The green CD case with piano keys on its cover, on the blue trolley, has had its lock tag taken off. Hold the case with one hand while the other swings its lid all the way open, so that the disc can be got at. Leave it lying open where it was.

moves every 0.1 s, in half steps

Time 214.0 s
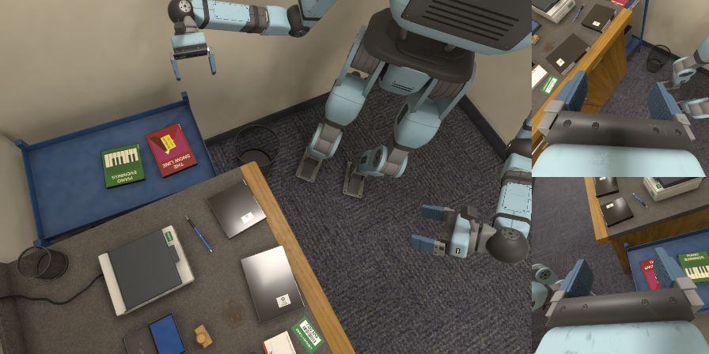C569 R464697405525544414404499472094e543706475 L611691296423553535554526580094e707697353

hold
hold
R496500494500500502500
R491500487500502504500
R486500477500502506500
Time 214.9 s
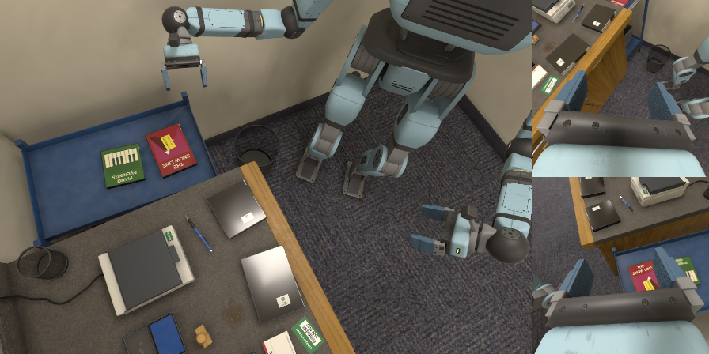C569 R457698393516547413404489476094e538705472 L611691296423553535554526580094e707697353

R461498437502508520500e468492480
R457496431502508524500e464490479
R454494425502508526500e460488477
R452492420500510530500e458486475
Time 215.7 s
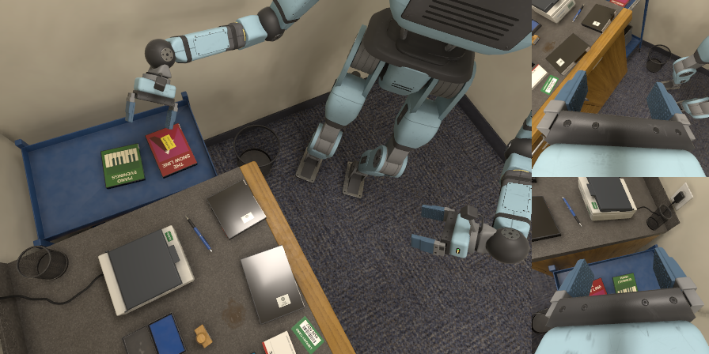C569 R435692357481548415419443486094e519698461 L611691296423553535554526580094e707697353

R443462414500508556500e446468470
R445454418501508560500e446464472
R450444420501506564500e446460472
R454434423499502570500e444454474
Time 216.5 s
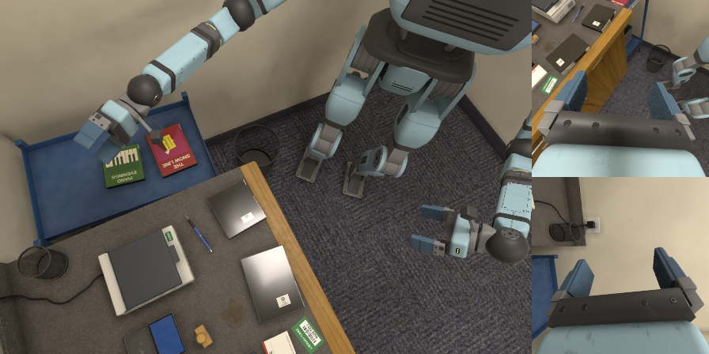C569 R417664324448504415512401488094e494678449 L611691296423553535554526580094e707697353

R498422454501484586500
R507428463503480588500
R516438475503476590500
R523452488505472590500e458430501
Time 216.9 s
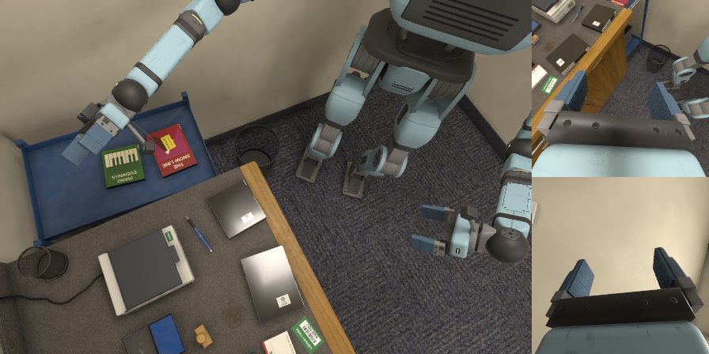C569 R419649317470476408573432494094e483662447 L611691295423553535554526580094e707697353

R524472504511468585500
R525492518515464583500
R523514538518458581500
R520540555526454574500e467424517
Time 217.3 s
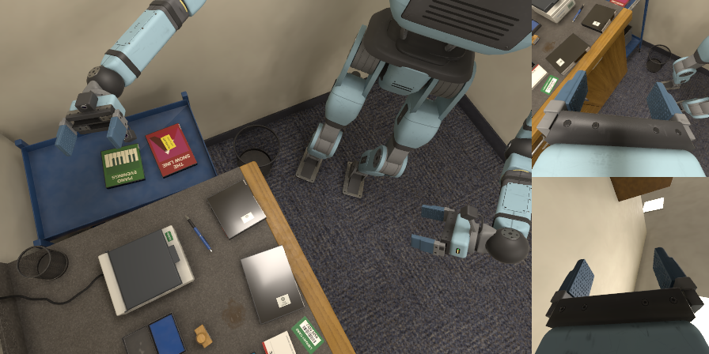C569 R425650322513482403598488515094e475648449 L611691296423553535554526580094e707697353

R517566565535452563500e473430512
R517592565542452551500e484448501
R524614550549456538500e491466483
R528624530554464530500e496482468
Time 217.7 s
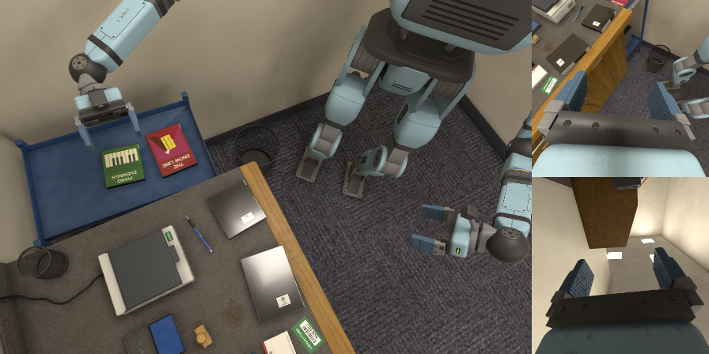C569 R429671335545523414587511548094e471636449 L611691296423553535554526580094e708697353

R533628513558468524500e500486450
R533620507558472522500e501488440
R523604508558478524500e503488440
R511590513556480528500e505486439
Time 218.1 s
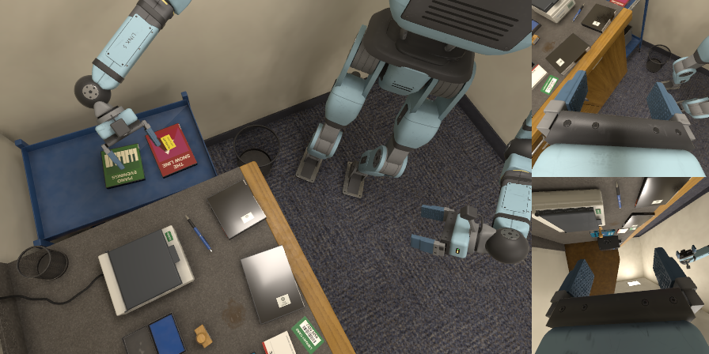C569 R435696337551564443574500567094e471634438 L611691296423553535554526580094e707697353

R496570520554482530500e505480437
R482552527555484532500e508476443
R470534530553486534500e508474447
R458514529549488536500e508474447
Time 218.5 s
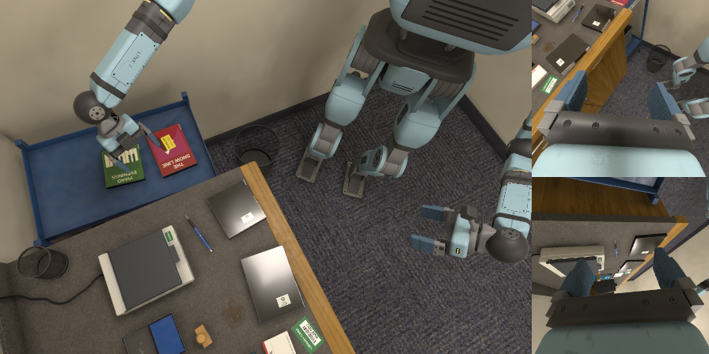C569 R430707343536591480567489573094e473629425 L611691296423553535554526580094e707697353

R448496530547490538500e510468453
R442480531543494539500e506466453
R438466529541496539500e511464459
R436452525537496539500e509468461
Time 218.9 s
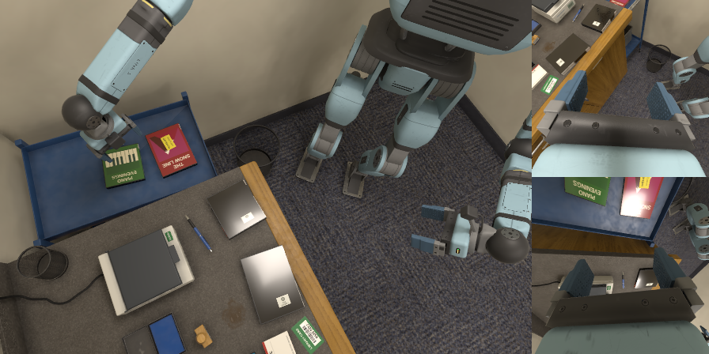C569 R416701350508599513568485572094e475622415 L611691296423553535554526580094e707697353

R434442523535498539500e511468465
R437434521531500538500e510468469
R441428519529500536500e512466471
R445426516525500534500
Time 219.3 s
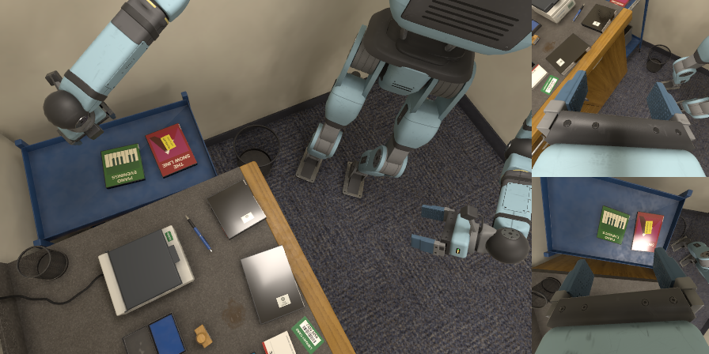C569 R402685355480591536572489569094e477614408 L611691296423553535554526580094e707697353

R453426512521500532500
R459428511518502531500
R463434511518502527500
R469440508514502523500
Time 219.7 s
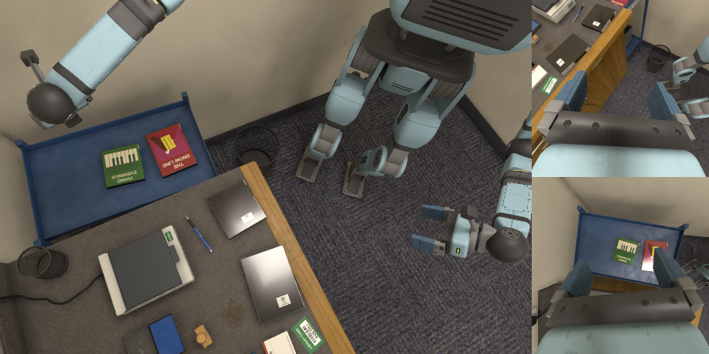C569 R393670357462579548574495567094e479609404 L611691296423553535554526580094e707697353

R476446504512502519500
R480456506509502515500
R486466503507500511500
R490478503505500508500
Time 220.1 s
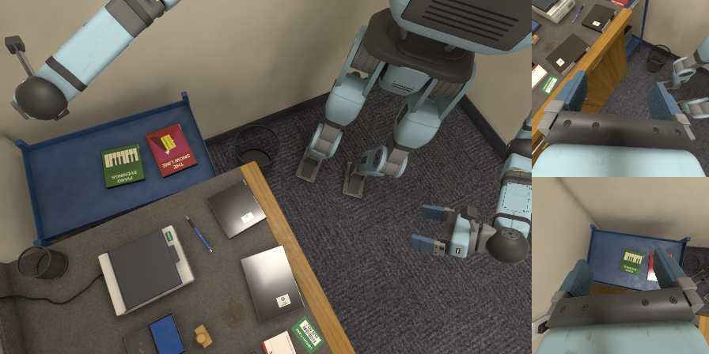C569 R389661358454572553575499566094e480606403 L611691296423553535554526580094e707697353

R496490500
R500498500500500502500
R500500500
hold
hold
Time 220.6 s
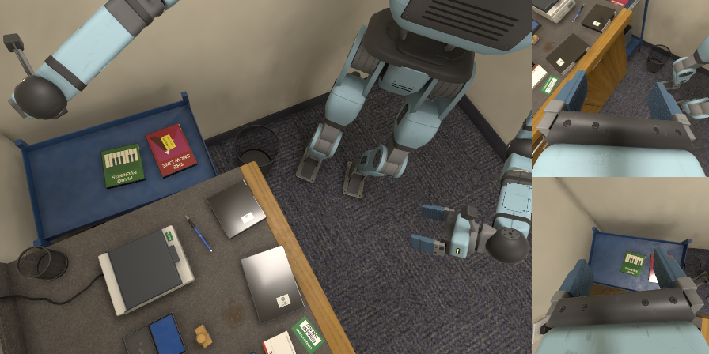C569 R389660358453571553575500566094e480605403 L611691296423553535554526580094e707697353

hold
R500506500 L500506500
R500512500e504508494 L500512500e500510500
R500518500e504516494 L500518500e500520500
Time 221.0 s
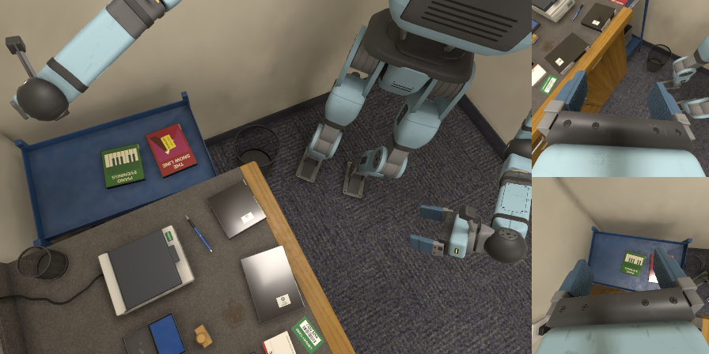C569 R389662358453571553575500566094e480606402 L611693296423553535554526580094e708698353

R500522498e502524498 L500524500e500526500
R500528500e500530500 L500528500e500530500
R500536500e500536500 L500534500e500536500
R498542502e500542500 L500542500e500540500
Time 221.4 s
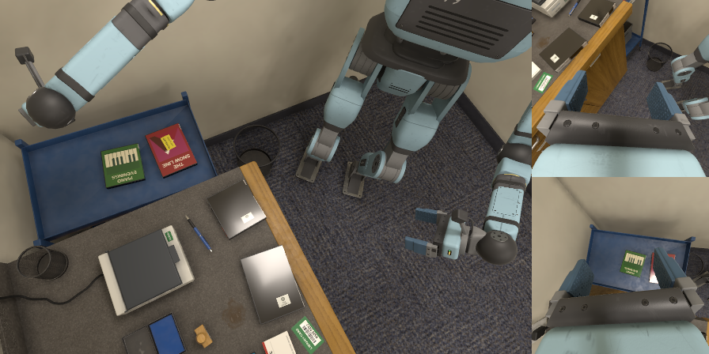C569 R389669358453571553575500566094e480612402 L611700296423553535554526580094e708705353

R500546500e500546498 L500548500e500542502
R500552500e502548498 L500552500e500542502
R500546500e502544498 L500544500e500540500
R500540500e500542500 L500540500e500540500
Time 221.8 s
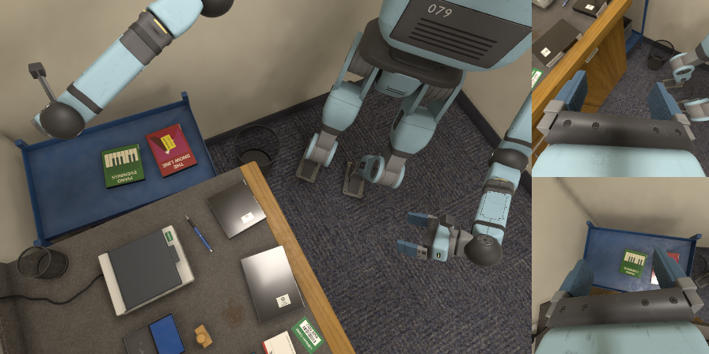C569 R389680358453571553575500566094e480623402 L611711296423553535554526580094e708714353

R500538500e500540500 L500540500e500540500
R500540502e500540500 L500540500e500540500
R500540500e500540500 L500540500e500540500
R500540500e500542500 L500540500e500540500
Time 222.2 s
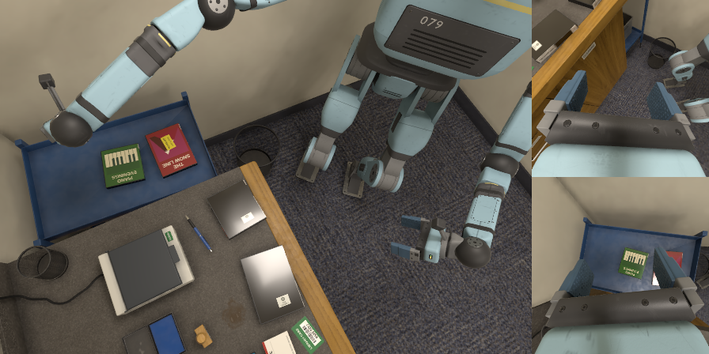C569 R389688358453571553575500566094e480632402 L611720296423553535554526580094e708723353

R500538500e500540500 L500538500e500540500
R500540500e500540500 L500540500e500540500
R500540500e500540500 L500540500e500540500
R500542500e500542498 L500542500e500540500
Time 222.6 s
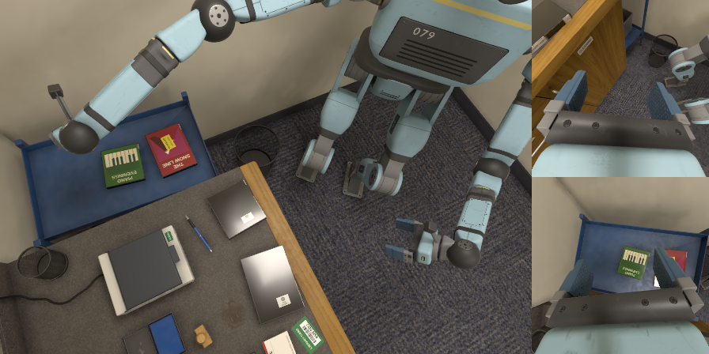C569 R389697358453571553575500566094e480641402 L611729296423553535554526580094e708732353

R500540500e500540498 L500540500e500540500
R500538500e500538500 L500538500e500540500
R500538500e500538500 L500538500e500540500
R500538502e500540500 L500538500e500540500
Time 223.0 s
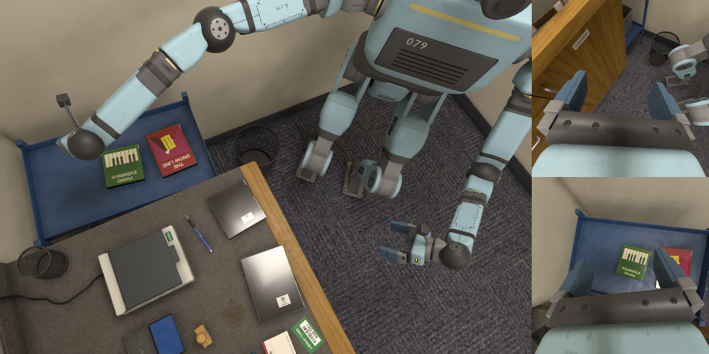C569 R389706358453571553575500566094e480649402 L611738296423553535554526580094e708741353

R500542500e500542500 L500542500e500540500
R500542500e500542500 L500542500e500540500
R500540500e500540500 L500540500e500540500
R500538500e500538500 L500538500e500540500
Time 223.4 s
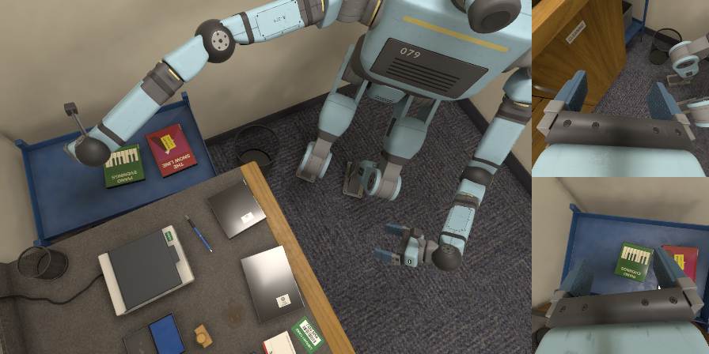C569 R389715358453571553575500566094e480659402 L611747295423553535554526580094e708750353

R500538500e500538500 L500538500e500540500
R500540500e500542500 L500540500e500540500
R500540500e500542500 L500540500e500540500
R500542500e500542498 L500542500e500540500
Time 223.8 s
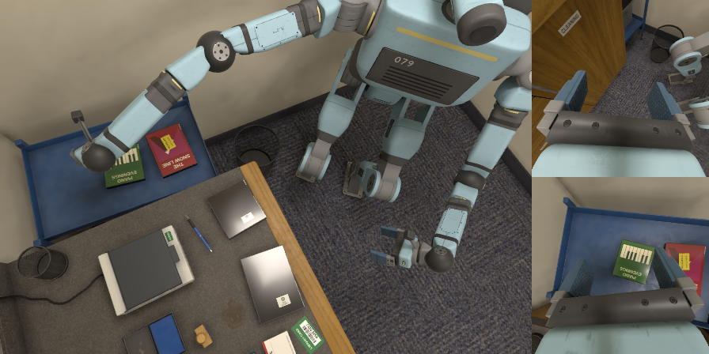C569 R389724358453571553575500566094e480668402 L611756296423553535554526580094e708759353

R500540500e500540500 L500540500e500540500
R500540500e500540500 L500540500e500540500
R500538500e500538500 L500538500e500540500
R500538500e500538500 L500538500e500540500
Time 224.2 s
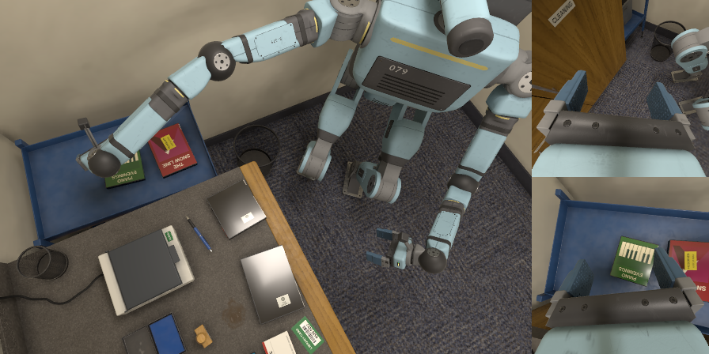C569 R389733358453571553575500566094e480676402 L611764296423553535554526580094e708768353

R500538500e500540500 L500538500e500540500
R500542500e500542500 L500542500e500540500
R500542500e500540500 L500540500e500540500
R500540500e500540500 L500540500e500540500
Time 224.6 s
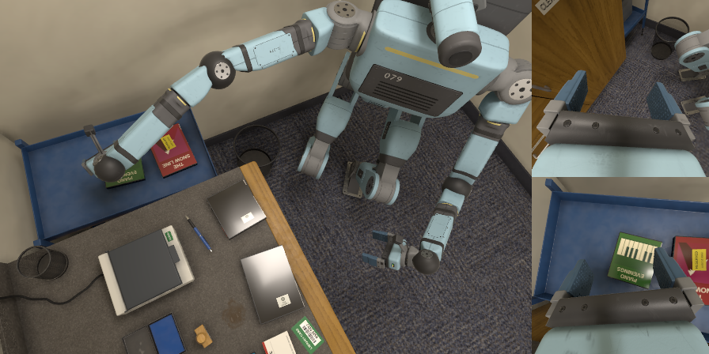C569 R389742358453571553575500566094e480685402 L611773296423553535554526580094e708777353

R500538500e500540500 L500538500e500540500
R500540500e500540500 L500540500e500540500
R500542500e500540500 L500542500e500540500
R500540500e500540500 L500540500e500540500
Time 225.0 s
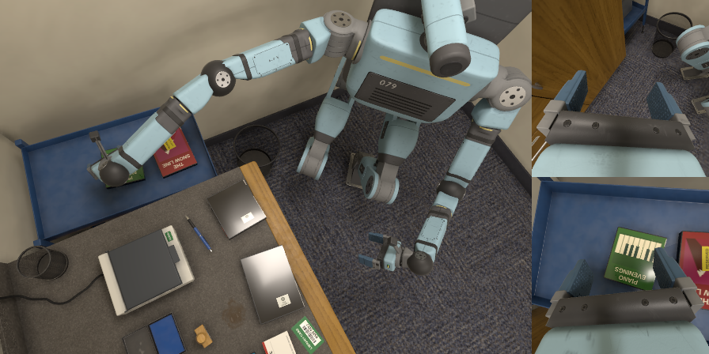C569 R389751358453571553575500566094e480694402 L611782296423553535554526580094e707786353

R500538500e500538500 L500538500e500540500
R500534500e500536502 L500534500e500538498
R500528500e498532502 L500528500e500536496
R500520502e500524502 L500522500e500528498
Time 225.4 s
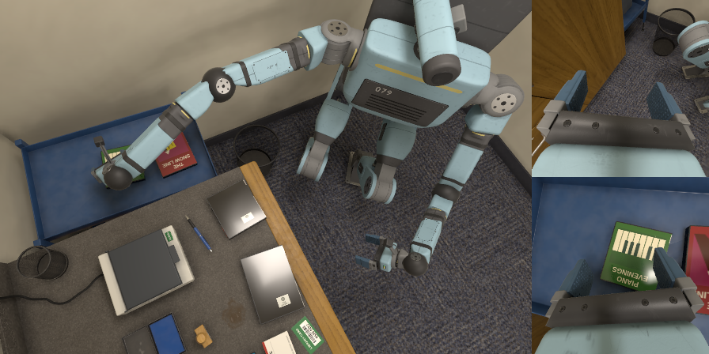C569 R389758358453571553575500566094e480702402 L611789296423553535554526580094e707794353

R500514500e500516500 L500516500e500518498
R500508500 L500508500e500508500
hold
hold
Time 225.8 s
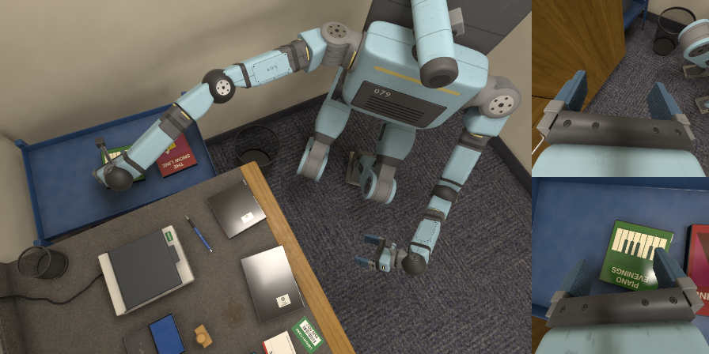C569 R389760358453571553575500566094e480704402 L611791296423553535554526580094e707797353

R500518506
R499534512e491520515 Le500500498
R498550520e488532523 Le500500498
R498558522e488538523
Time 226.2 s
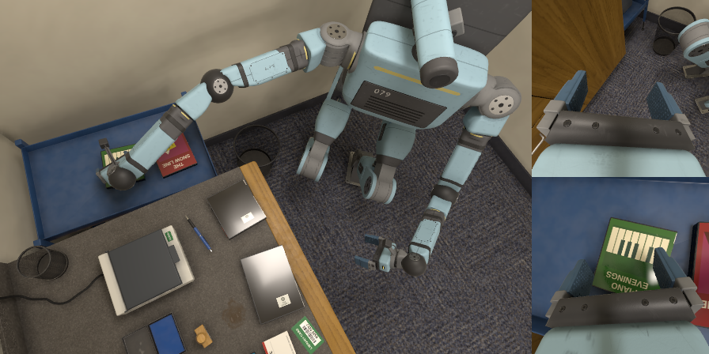C569 R389768362454571553575500566094e478708405 L611791296423553535554526580094e708797353

R497552518e493532513
R499542510e500524504
R500526504e500520498
R500516502500498500500
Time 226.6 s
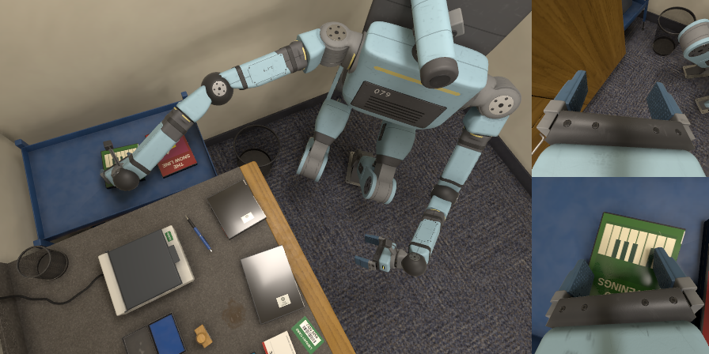C569 R389775363453571553575500566094e478714407 L611791296423553535554526580094e708797353

R498516502498492498500
R496516502498482496500
R492516505495470492500
R490518507493462490500
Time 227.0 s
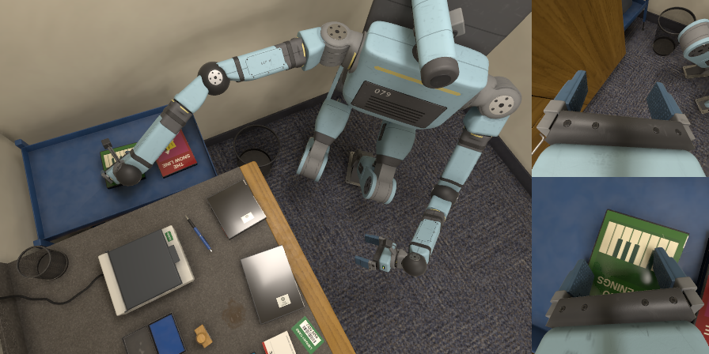C569 R388775364448574543564500577094e475711413 L611791296423553535554527580094e708797353

R490518507493456490500
R489518509493456489500
R487518513495456488500
R487516515495456488500
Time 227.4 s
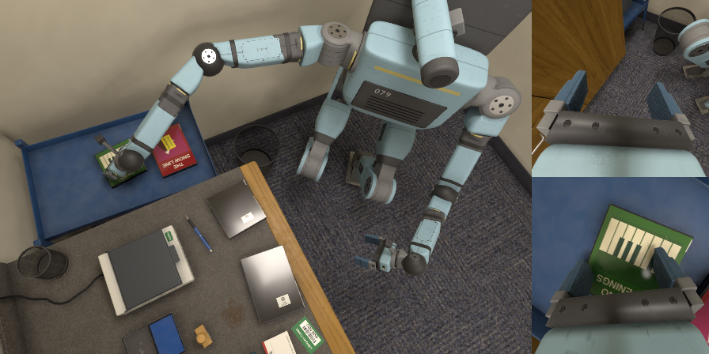C569 R386775365443579523537500593094e470706428 L611791296423553535554527580094e708797353

R487516517497456486500
R487516517497456488500
R487516519499456488500
R486516521499456488500
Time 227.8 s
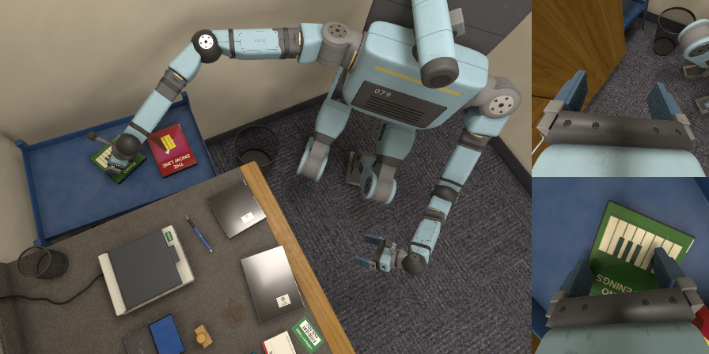C569 R384775369447585503506500600094e468706440 L611791296423553535554527580094e708797353

R486518521501456488500
R486518523501458488500
R486518525503458488500
R484516525503456488500
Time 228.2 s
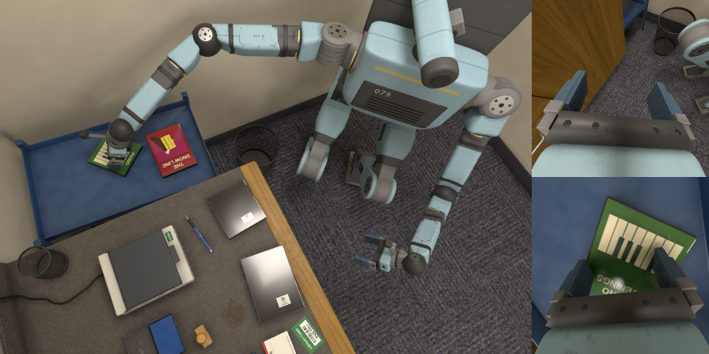C569 R381776373456589488475500597094e467707448 L611791296423553535554527580094e708797353

R486516527503456490500
R488516529505458492500
R487516533504456494500
R489516535502456496500
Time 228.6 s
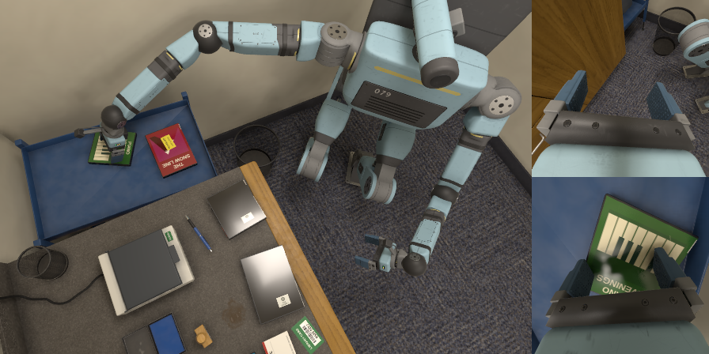C569 R379776379467592478445500583093e467709453 L611791296423553535554527580094e708797353

R489516535502456498500
R485516539502458500500
R487516535502468500500
R490516527502478500500
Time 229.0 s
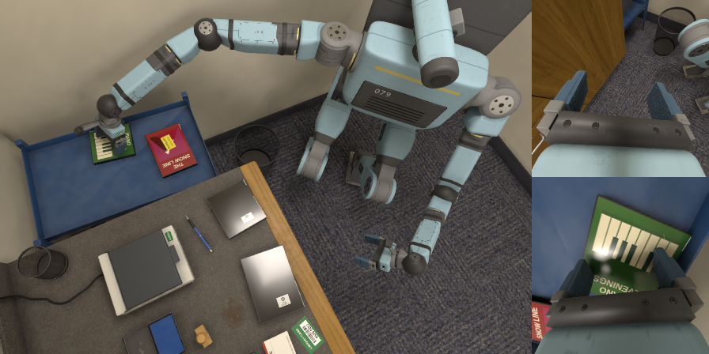C569 R378776385474592470424500565094e467710457 L611791296423553535554527580094e708797353

R491516519502488500500
hold
hold
hold
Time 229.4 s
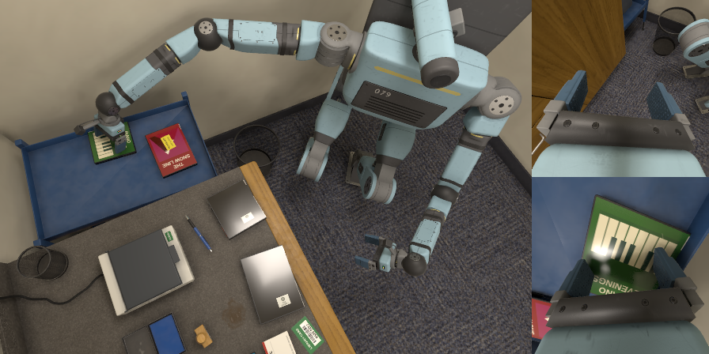C569 R377776386476592469422500562094e467711458 L611791296423553535554526580094e708797353

R496504504500502500466e498492500
R498492500502502500500
R503476492506504502500
R513464483512508503500
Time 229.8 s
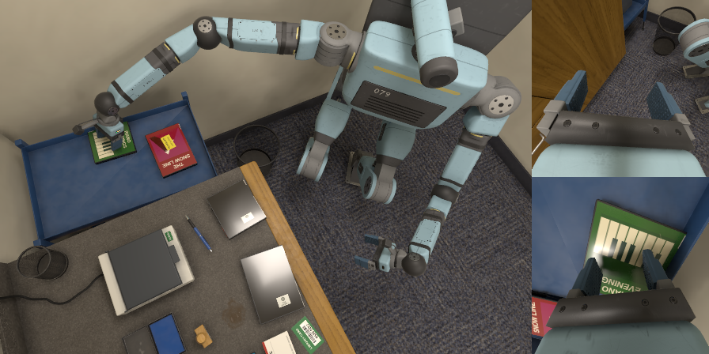C569 R378773385474593473423497564060e467709458 L611791296423553535554526580094e708796353

R519472484522516504500
R521490488533524505500
R521496488539528507500
R523494488541528509500
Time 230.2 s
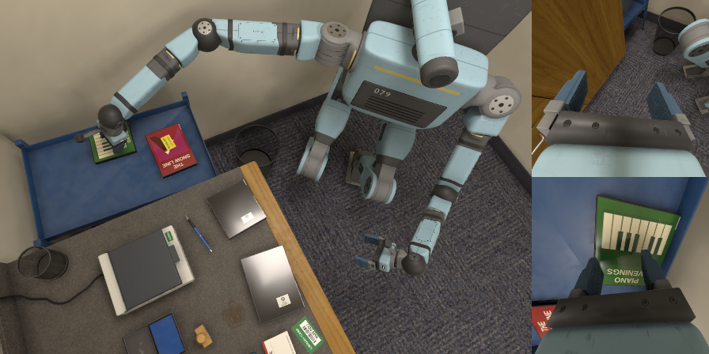C569 R383770383467594502437477574060e467705452 L611791296423553535554526580094e708796353

R525494490541528509500
R525494490539530509500
R525494490539530507500
R527494490541528507500
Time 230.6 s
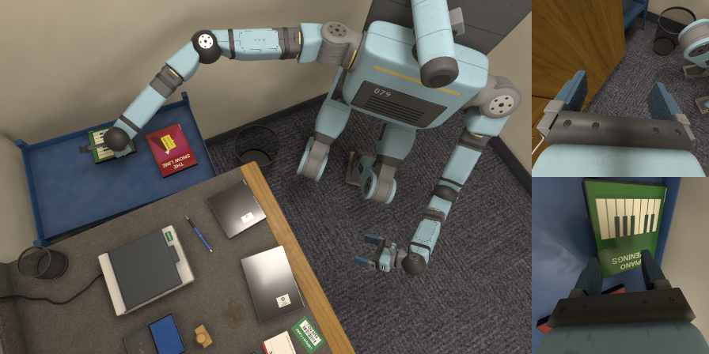C569 R388768380466586537456451575060e468704438 L611791296423553535554526580094e708796353

R529492488541528507500e517498408
R527494488539528507500e521508406
R523496490535524507500
R518508497528520504500
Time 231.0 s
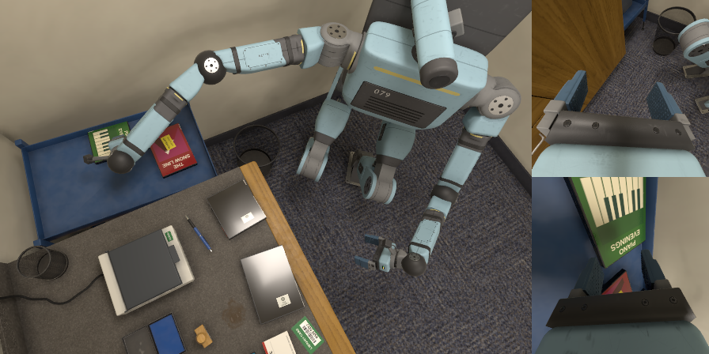C569 R394767378471570565473429565060e472706420 L611791296423553535554526580094e708797353

R508520503516512503500
R503530508506504502500
R499528510
R498520504
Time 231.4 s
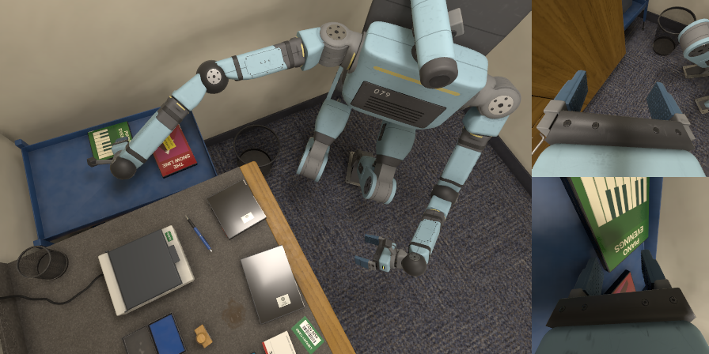C569 R394773380473567569476426562060e474710415 L611791296423553535554526580094e708797353

R500510502
hold
R498500500
hold
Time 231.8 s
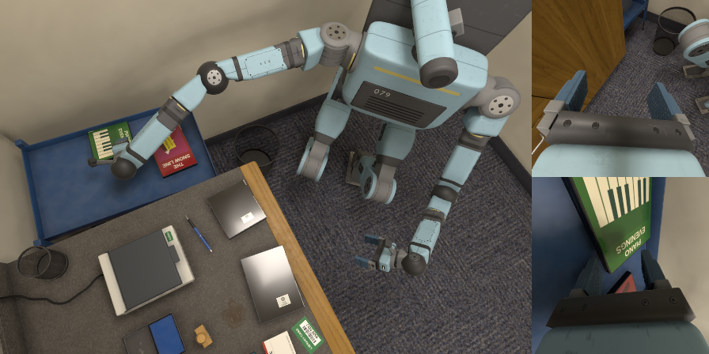C569 R394773380473567569476426562060e474711415 L611791296423553535554526580094e708797353

hold
R498502506500498500500
R495502512500496500500
R493502517
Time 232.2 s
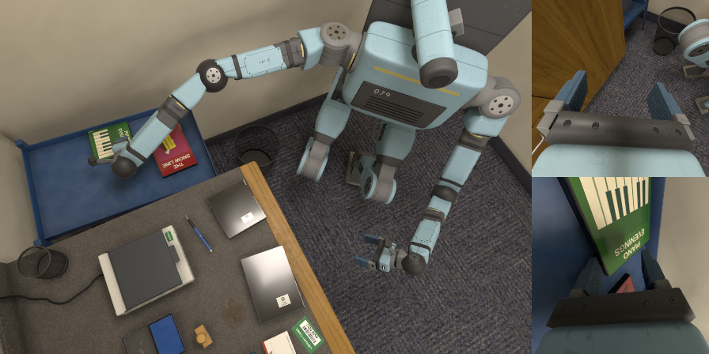C569 R393774382472567569475426562060e474711416 L611791296423553535554526580094e708797353

R495502516e492508521
R493500517e494508521
R492500521e493498515
R492500521502500498500e497500510
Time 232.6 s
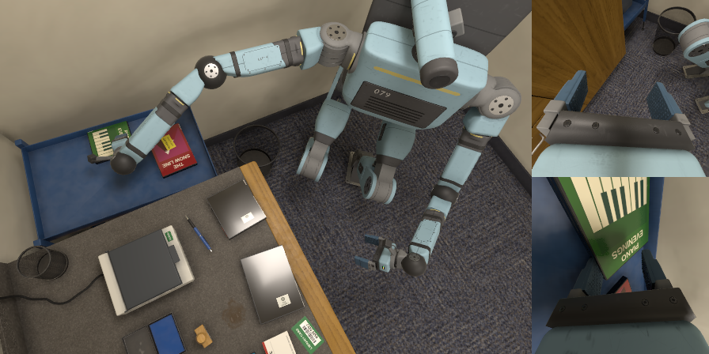C569 R392774384472568568474426562061e472711420 L611791295423553535554526580094e708797353

R490498521504500496500e500502502
R489498519508502493500e505512488
R489498519509502491500e508516475
R487498517511502487500e513524465 Le500502500
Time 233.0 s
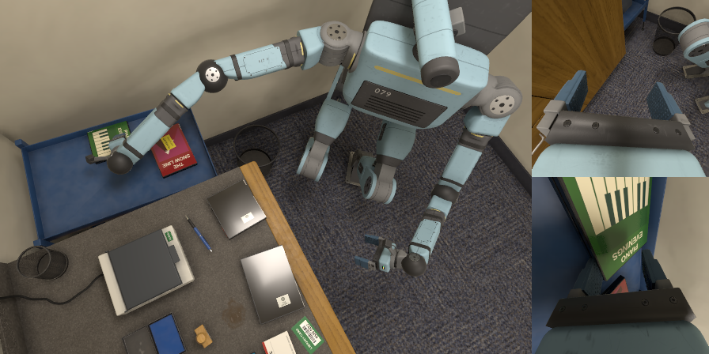C569 R392773384476568569467428561062e473712418 L611791295423553535554526580094e708796353

R487496517511502487500
R493498511508502493500
R496496504506500498500
hold
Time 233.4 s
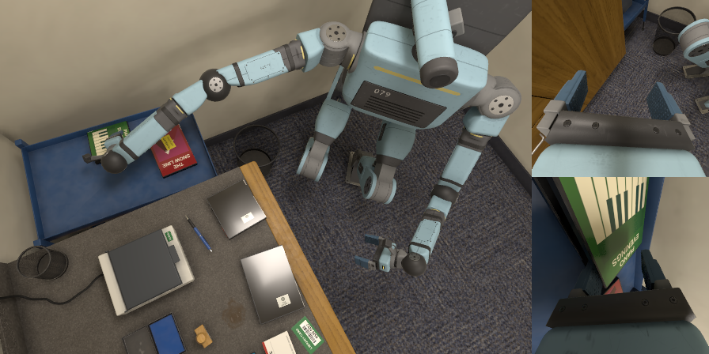C569 R390772386481567572464427558060e476716412 L611791296423553535554526580094e708797353

R500500500
hold
hold
R504500500495500514500
R510498501488500529500
